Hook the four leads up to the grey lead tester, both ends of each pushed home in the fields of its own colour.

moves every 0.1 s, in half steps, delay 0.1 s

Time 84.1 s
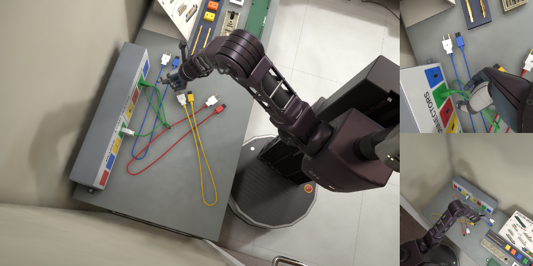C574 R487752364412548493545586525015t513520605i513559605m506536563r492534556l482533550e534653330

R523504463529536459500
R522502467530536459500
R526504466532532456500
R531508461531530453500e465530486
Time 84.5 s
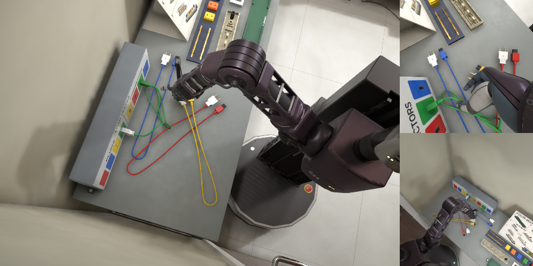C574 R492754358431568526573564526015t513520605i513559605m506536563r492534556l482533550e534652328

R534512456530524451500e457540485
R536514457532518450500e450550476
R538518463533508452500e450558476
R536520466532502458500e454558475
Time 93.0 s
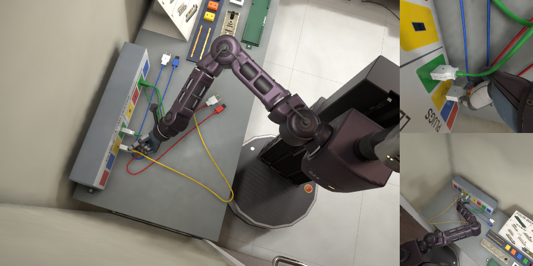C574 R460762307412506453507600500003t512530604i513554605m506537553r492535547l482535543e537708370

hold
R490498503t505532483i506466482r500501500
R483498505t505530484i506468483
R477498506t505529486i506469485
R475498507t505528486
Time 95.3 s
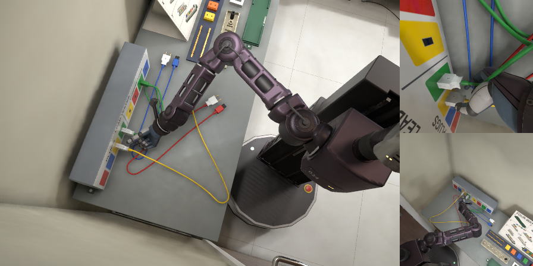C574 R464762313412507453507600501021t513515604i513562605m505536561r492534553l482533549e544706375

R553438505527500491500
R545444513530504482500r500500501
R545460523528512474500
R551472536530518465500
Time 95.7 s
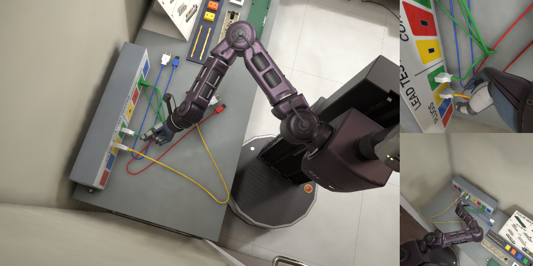C574 R475752316412522458516597518019t513518604i513562605m505536562r492534555l482533550e548697378

R556478541533522460500
R561484542536526457500
R561490542536528457500e482454478
R556496541536530455500e472440466
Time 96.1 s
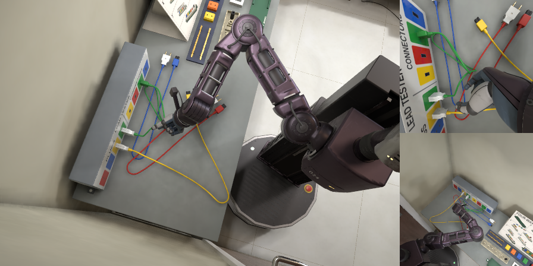C574 R487749325417552480544583533019t513518604i513562605m505536562r492534555l482533550e548690376

R554500541534532456500e471434460
R552504540534532456500e468434450
R550508541534534456500e465430439
R548512539532534456500e461436432
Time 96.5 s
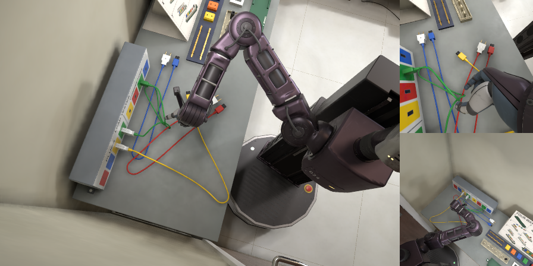C574 R498750335436576510573557538019t513518604i513562605m505536562r492534555l482533550e542676366

R545516538530534457500e458450428
R541520537526530458500e457468431
R534524536523528461500e456486437
R532526535519522470500e462498450
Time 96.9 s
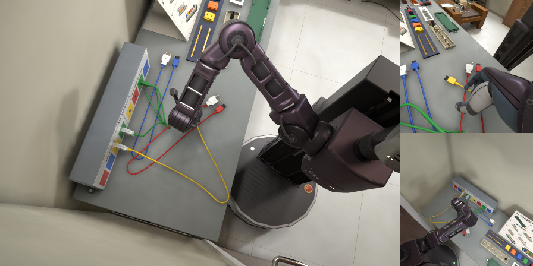C574 R507754343466586538593525527019t513518604i513562605m505536562r492534555l482533550e534669353

R527530532513516478500e470506465
R522534529507508488500e478508473
R512534524e482508478
R507522513e491504488
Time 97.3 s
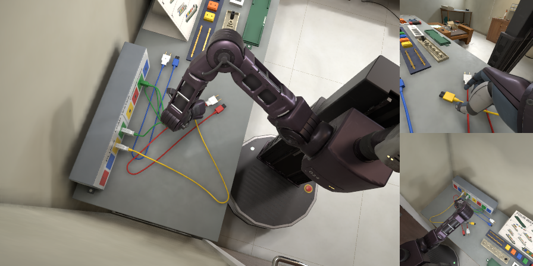C574 R513760350481586547598511519019t513518604i513562605m505536562r492534555l482533550e529669347

hold
R502500499
hold
hold
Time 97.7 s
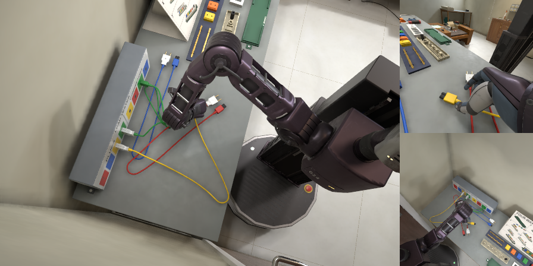C574 R513762351481586547597511519019t513518604i513562605m505536562r492534555l482533550e528669346

R497504503501498489500e487512489
R493508506502496477500e475522478
R491512506503496472500e468530473
R491512506504494470500e470532473
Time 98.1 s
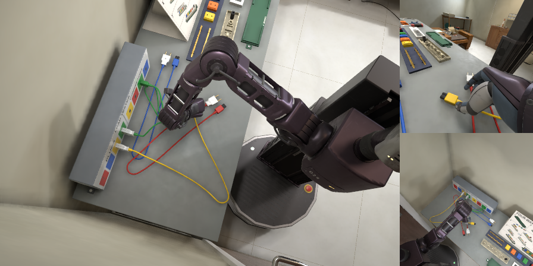C574 R512764352491587548598498521019t513518604i513562605m505536562r492534555l482533550e525673343

R492512508505494472500e468532465
R492514510503494472500e469528454
R495520512502496483500e474522457
R500526515e480524470
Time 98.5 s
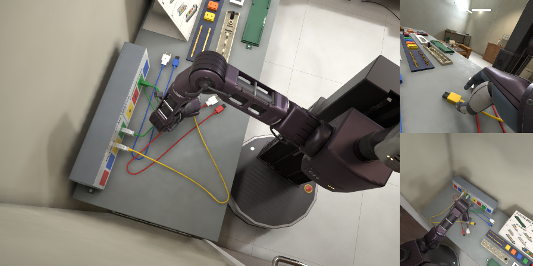C574 R511767355505587550595480525019t513518604i513562605m505536562r492534555l482533550e519678335

R502524514e487516483
R503518512e491514490
R502510506
hold
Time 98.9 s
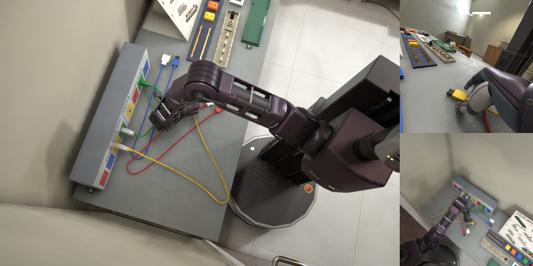C574 R511771357505587550595480525019t513518604i513562605m505536562r492534555l482533550e517681332

hold
hold
R504500499505502511500e498492484
R506504498509504525500
R507506496513504532500
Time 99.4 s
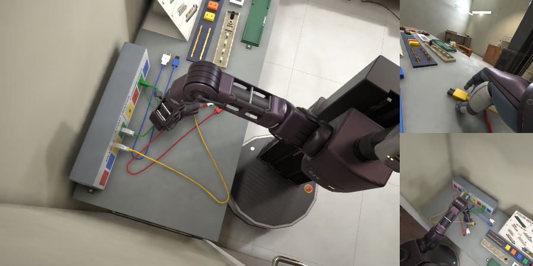C574 R511772357501586552596485524019t513518604i513562605m505536562r492534555l482533550e517679330

R505504497512504530500
R503502497507502519500
hold
R502500499501500502500
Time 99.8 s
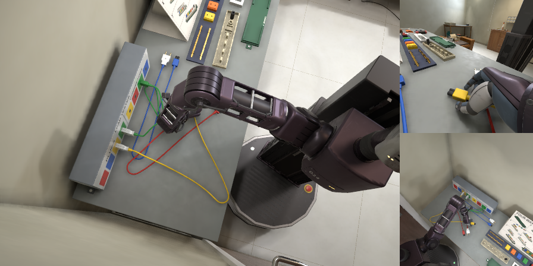C574 R511772357488581557598499521019t513518604i513562605m505536562r492534555l482533550e517677327

hold
hold
Rt500504500i500496500
hold
Rt500504500i500496500
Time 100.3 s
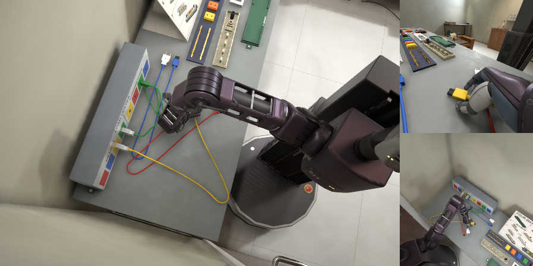C574 R511773357488581557598500521015t513520604i513559605m505536562r492534555l482533550e517677327

Rt500504500i500496500
Rt500504500i500496500
Rt500504500i500495500
Rt500499500i500499500
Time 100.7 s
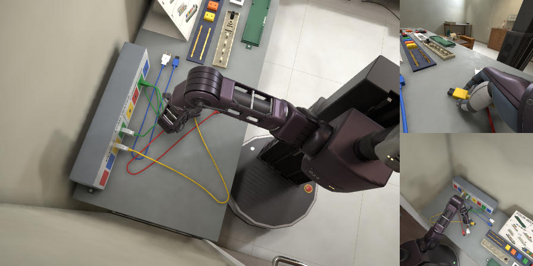C574 R511773357488581557598500521010t513523605i513556606m505536562r492534555l482533550e517677327

Rt501511497i502489497m500500499r500500499
Rt502523491i504478491m500500497r500500497l501500498
Rt503531486i505471486
R493494496502500501500m500500497
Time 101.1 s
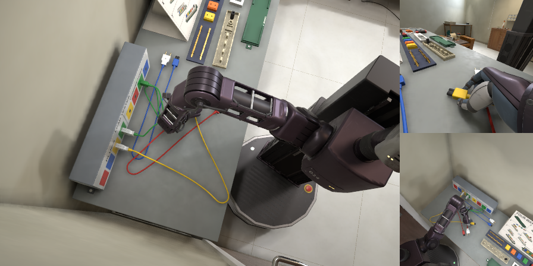C574 R511773357488581557598500521007t512526604i516554605m505536560r492534553l482533548e517677327

R475486490507500502500t505529487i502471485m500500497r500500498l501500498
R452478484511498503500r500500498
R434470476518496506500m500500497r500500498l500500498
R436468476509488512500
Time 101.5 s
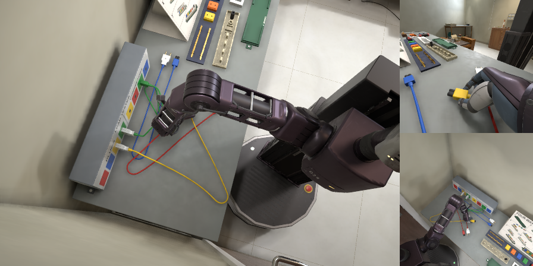C574 R502769355485576563597500522007t512526604i514554605m505536557r492534551l483533546e516678323

R454474481491478519500m500500497r500500498l500500498
R473480491473468524500
R482484496467466525500
R484486496465468526500t506529486m500501498r499501498l500501499
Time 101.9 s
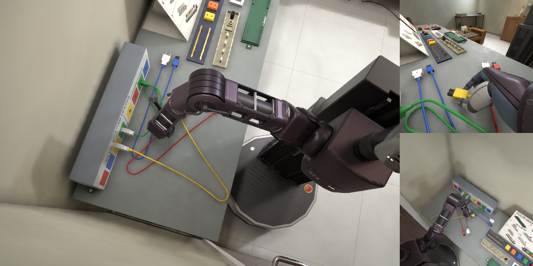C574 R494764352463580548590518539007t512526604i514554605m505536554r492534549l482533545e520669324

R484486494465470524500
R486488493463472524500e541456537
R486488495461472525500
R486490495461474525500t503530486i505469485r500501499l500501499
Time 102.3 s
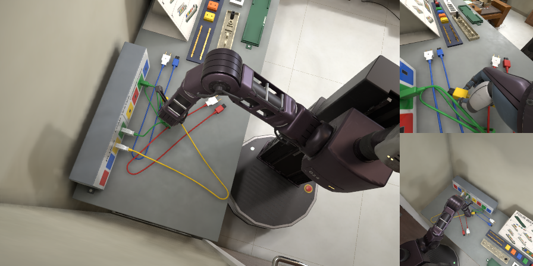C574 R490762350443580518576544547007t514526604i513554605m505537553r491535548l482534544e528659332

R484490496459476525500
R486492495459478523500
R486494495457480524500
R486494493457482524500
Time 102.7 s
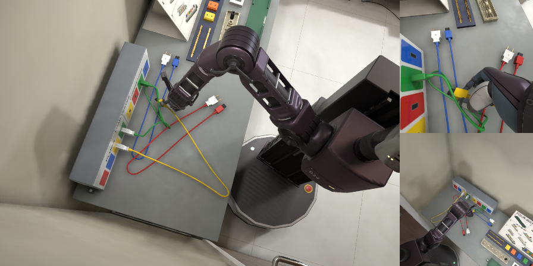C574 R486760348430570486560569542007t512526604i513554605m505537553r492535547l482535543e538657346

R484494494455484524500
R485494491454486522500
R485496490454488522500
R484498486455490524500
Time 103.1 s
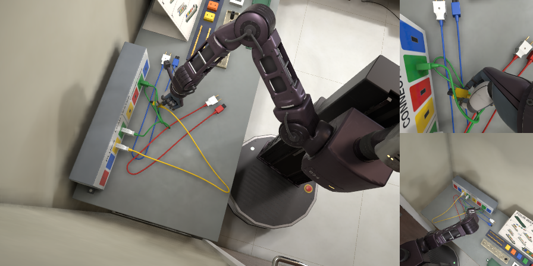C574 R483759346422549460544587522007t513526604i513554605m505537553r492535547l482535543e552669369

R483498482455494526500
R480500478459498532500
R477504475467504538500
R474508472482506542500
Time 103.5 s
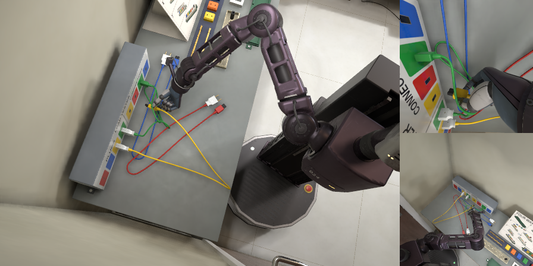C574 R479758343416518449523597496007t513526604i513554605m505537553r492535547l482535543e563690383

R472512474502504541500
R476516479513498532500
R482518486511486520500
R484514494506480509500
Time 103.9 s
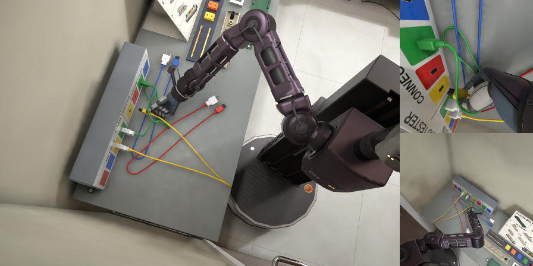C574 R474761339415500447501600499007t512526604i513554605m505537553r492535547l482535543e558694382

R487512499503482503500
R493510498502486499500e534596512
R495506495e518560504
R495502497499498498500e506526500
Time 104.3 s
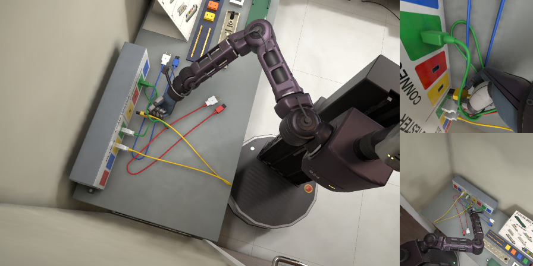C574 R472763339421500439500600501007t512526604i513554605m505537553r492535547l482535543e565712385

Re498506499
hold
hold
hold
hold
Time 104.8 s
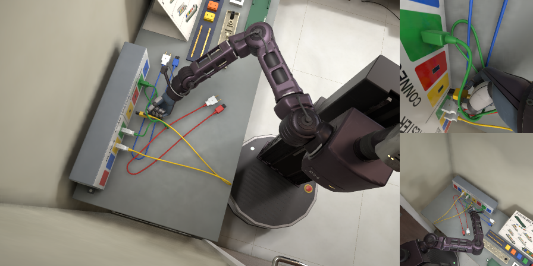C574 R472763339421500439500600500007t512526604i513554605m505537553r492535547l482535543e565712385

hold
R498500494
hold
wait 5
R489496499500510494500
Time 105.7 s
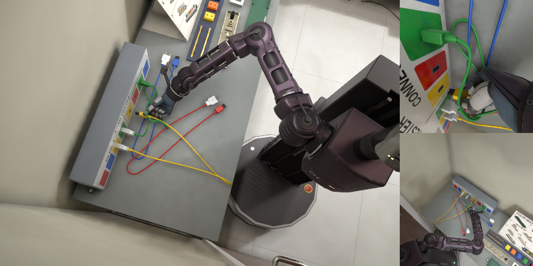C574 R471763339421500439500600500007t512526604i513554605m505537553r492535547l482535543e564712385

R480492501499516490500
R479494499498512492500
R484498500
R488498501500502500500
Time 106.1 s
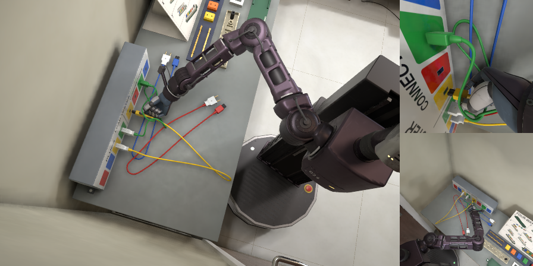C574 R468763340417503445505600499007t512526604i513554605m505537553r492535547l482535543e559706383

R487498499
R487498499
R489500499
hold
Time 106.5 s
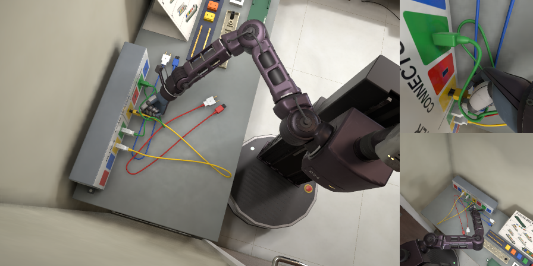C574 R466763340416504445505600499007t512526604i513554605m505537553r492535547l482535543e558707383

R495498497
hold
hold
hold
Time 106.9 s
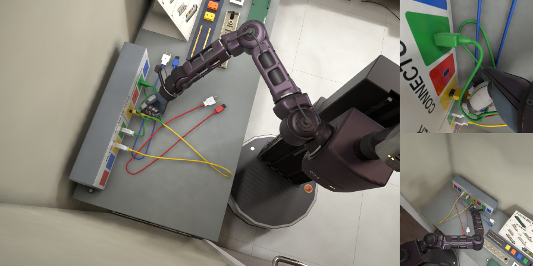C574 R465763340416504445505600499007t511526604i513554605m505537553r492535547l482535543e558707383

R493498498t504529487i505470485r500501500
R487496499t504527489i505471487
R486496502t504526489i504472487
R487496499t505525490i505473488
R495498497
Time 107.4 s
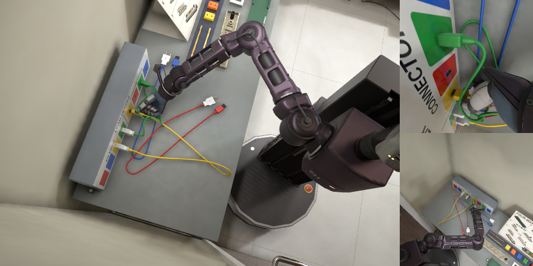C574 R464763341417504445505600499007t511527604i513555606m505537553r492536547l482535543e557709383

R498498494i504473489
Rt504524491i505474489
R499498496
hold
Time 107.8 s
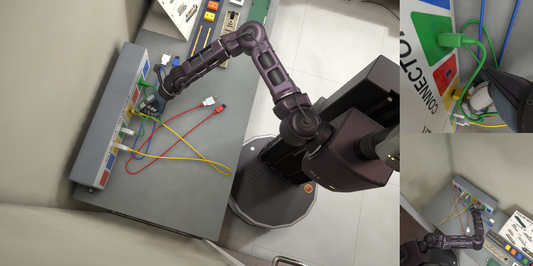C574 R464763341416504445505600499007t511526604i513555606m505537553r492536547l482535543e557708383

hold
Ri505475490
Rt503517494i503481493m500500502r500500501l500500501
Rt502504499i501494498m500499504r500499503l500499503
Rt501494500i500504500m500499508r500497506l501497505
Rt501493500i500505500m500500505r500498507l501498505
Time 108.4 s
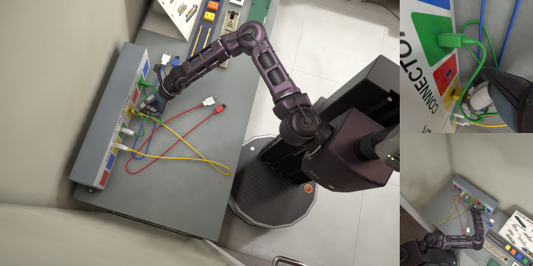C574 R464762341416504445505600499009t512525604i512556605m505536556r492535550l482534546e557708383

Rt501492500i500505500m500500503
Rt501494500i500502500m500500502l500500502
Rt501495500m500500502
R503500495r500500501l500500501
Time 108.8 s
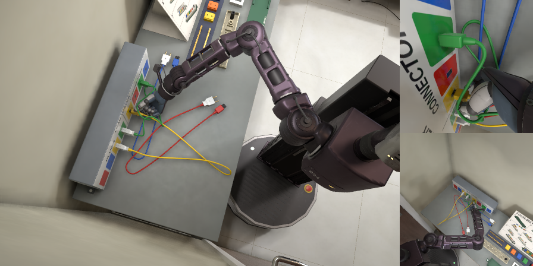C574 R464762341416503445505600499018t513518604i512560605m506536560r492534555l482533549e557708383

R513500493501496502500m500500502
R524500489501494504500t500499501
R528498488502492506500
R522494490502490506500t500501501
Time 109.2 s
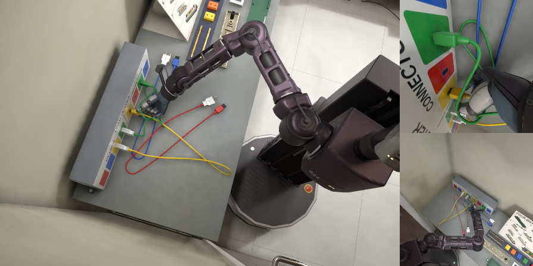C574 R468762340418501443502600499019t513516605i512560606m506536562r492534556l482533550e561709384

R511484493501492504500m500501500
R499476498501494504500t499501500
R486478502t499501500
R474482505t499501499
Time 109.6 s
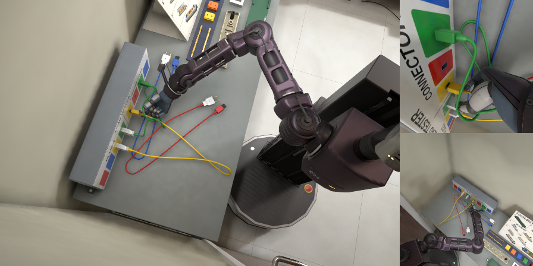C574 R468759340421500439500600500018t513518605i512561606m506537562r492534556l482533550e563711385

R474486503i500499500
R472484505i501496499
R470484506t499498500i502493499
R470484504i503491499
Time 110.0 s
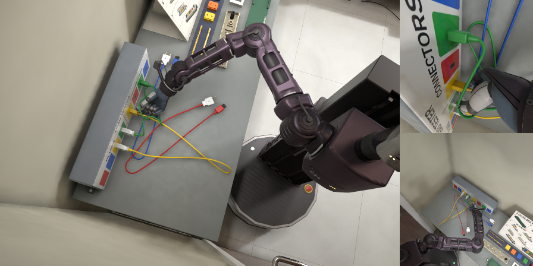C574 R466757341422501438501600500018t513521604i511568605m506537562r492534556l482533550e562712384

R468486504t499497500i503488499
R468486504t498496500i503484499
R468488504i504481499
Rt498495501i504479498
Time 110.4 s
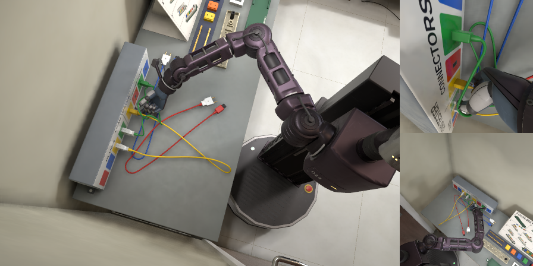C574 R466755341422502438504600499020t513521604i510571605m506537562r492534556l482533550e561712384

Rt498494501i505476497
Ri505474497
Ri505472496
Ri506470495
Ri506469494
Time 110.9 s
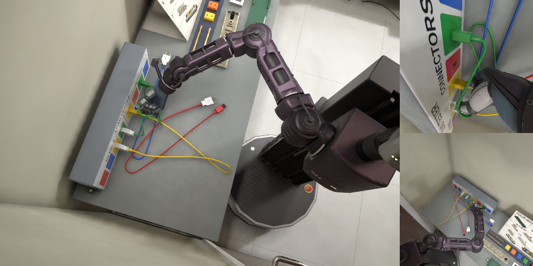C574 R466756341422503437504600499022t513519604i510570606m506537562r492534556l482533550e561712384

Ri506468493
Ri506466492
Ri506465491
Ri506464490
hold
Ri506464489
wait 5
Rt500497501
hold
Rt500498500
hold
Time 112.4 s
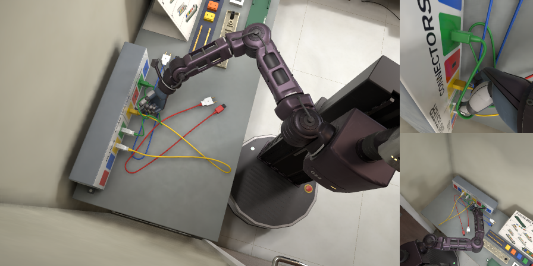C574 R466756341422504437505600499022t513518605i511568606m506537562r492534556l482533550e561712384

R478492502t500501499i504485498
R498500499t500501500i503491499
R512504507t500501500i502493499
R518504522i502493500
R532488535i501494500e547516512
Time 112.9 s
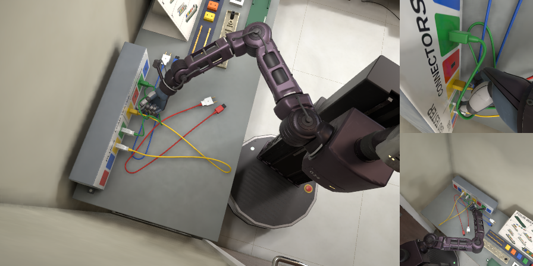C574 R467757341421501439501600499018t513520604i512563605m506537562r492534556l482533550e564712385

R547468535t501505499i501495499
R550462524502504493500t502519495i502483495m500500498r500500498l500501498
R541470508505510478500t500499500i500499500m499500500r499500500l501500500
R532482496507518465500m500500501r500500501l500500501
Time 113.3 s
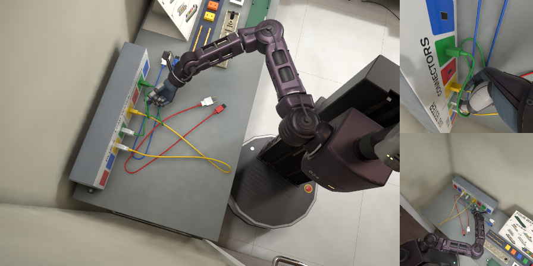C574 R476752348420503440503600501002t513530602i514551603m506537561r492534555l482533549e573705387

R529486492509524454500t500486503r500500501l500500501
R531486492510528450500t499489502
R533486491511530447500t499490501e464404466
R533488491513534449500e461422463
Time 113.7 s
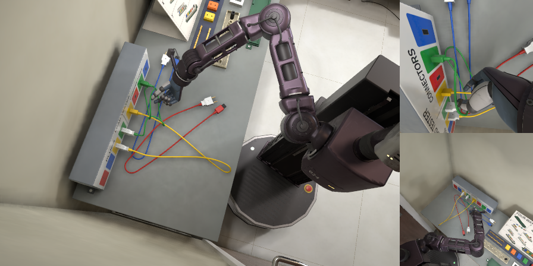C574 R482750348416533456535594503013t514522604i513558605m506537563r492534556l482533550e567682382

R531490494515536448500
R532494496516536450500t500502500
R532496496516538452500t500504500
R532498496519540454500t500505500
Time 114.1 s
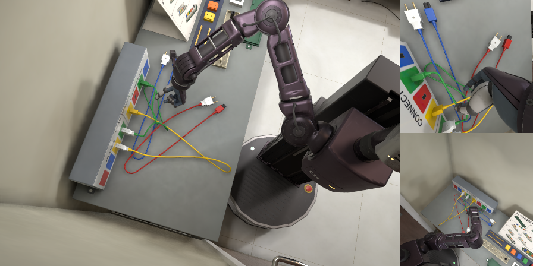C574 R488750348426564480565576499019t513516605i513558605m506537563r492534556l482533550e559671374

R530498496519542454500
R530500494519542456500
R530500496518544460500
R530502496519546462500
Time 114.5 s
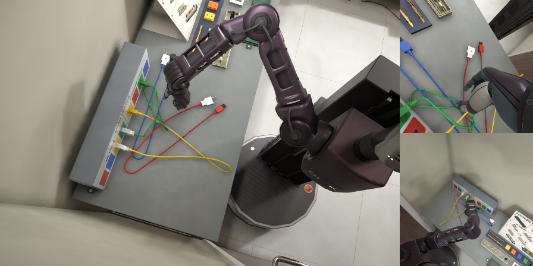C574 R495750348448585509584553486015t513520605i513558605m506537563r492534556l482533550e549666366

R531504498517548462500e453498463
R531506498517548464500e451490449
R531508498516550467500e452490444
R531510498515552469500e455496448
